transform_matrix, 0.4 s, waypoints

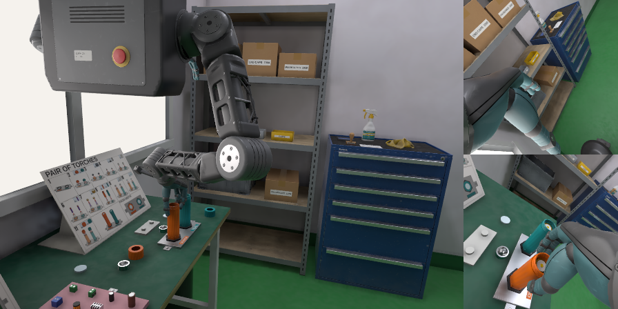R 188 -64 124, 0 0 -100, 99 -13 0, 54, tips 15 12 124, 24 81 125, 6 81 125, -10 40 64. L 680 99 588, 0 1 -100, -82 58 0, 96, tips 15 12 123, 21 -106 124, 4 -106 125, -13 -107 122. Base. Camera -742 -505 563, 94 24 -22, 26 -97 4
right matrix: 0.133 0.991 0.003 0.188 0.991 -0.133 -0.004 -0.064 -0.003 0.003 -1.000 0.124; gripper: 0.054; thumb: 0.015 0.012 0.124; index: 0.024 0.081 0.125; middle: 0.006 0.081 0.125; ring: -0.010 0.040 0.064
left matrix: -0.579 -0.815 0.001 0.680 -0.815 0.579 0.008 0.099 -0.007 0.004 -1.000 0.588; gripper: 0.096; thumb: 0.015 0.012 0.123; index: 0.021 -0.106 0.124; middle: 0.004 -0.106 0.125; ring: -0.013 -0.107 0.122
base: 0.000 0.000 0.000

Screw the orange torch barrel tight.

right matrix: -0.661 0.750 0.004 0.187 0.750 0.661 0.000 -0.062 -0.003 0.003 -1.000 0.124; middle: 0.006 0.082 0.125; ring: -0.010 0.040 0.066
left matrix: -0.571 -0.821 0.002 0.680 -0.821 0.571 0.006 0.099 -0.007 0.002 -1.000 0.588
base: 0.000 0.000 -0.001
